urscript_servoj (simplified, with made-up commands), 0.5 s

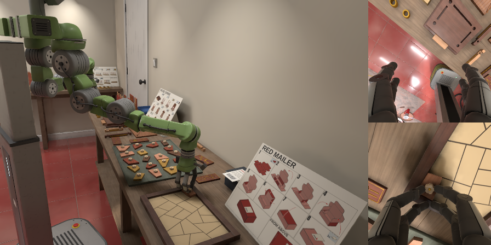R joints 60 21 47 18 148 104 -108, 345 -660 38, 0 0 -100, -97 -26 0, 16, tips 18 -15 147, 18 16 146, -18 9 144, -18 -9 144. L joints 35 -2 83 31 60 -148 135, 459 461 207, 0 0 -100, 34 -94 0, 126, tips 18 74 147, 18 -74 147, -18 -74 147, -18 74 147. Torso joints 747. Base. Camera -355 -1323 640, 68 67 -30, 71 -70 4
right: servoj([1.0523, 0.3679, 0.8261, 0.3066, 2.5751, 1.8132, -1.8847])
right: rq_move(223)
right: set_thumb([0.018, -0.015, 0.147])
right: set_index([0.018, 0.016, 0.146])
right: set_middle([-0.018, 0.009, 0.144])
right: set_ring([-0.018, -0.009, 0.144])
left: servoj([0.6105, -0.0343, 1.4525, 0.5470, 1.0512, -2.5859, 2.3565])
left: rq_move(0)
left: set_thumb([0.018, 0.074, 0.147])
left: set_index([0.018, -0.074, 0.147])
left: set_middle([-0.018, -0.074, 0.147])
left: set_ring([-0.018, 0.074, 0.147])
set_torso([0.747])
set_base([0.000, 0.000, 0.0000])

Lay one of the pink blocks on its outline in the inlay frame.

right: servoj([1.0503, 0.3679, 0.8237, 0.3070, 2.5766, 1.8115, -1.8823])
right: rq_move(199)
right: set_thumb([0.018, -0.023, 0.147])
right: set_index([0.018, 0.024, 0.146])
right: set_middle([-0.018, 0.018, 0.145])
right: set_ring([-0.018, -0.018, 0.145])
set_base([0.000, 0.000, 0.0001])
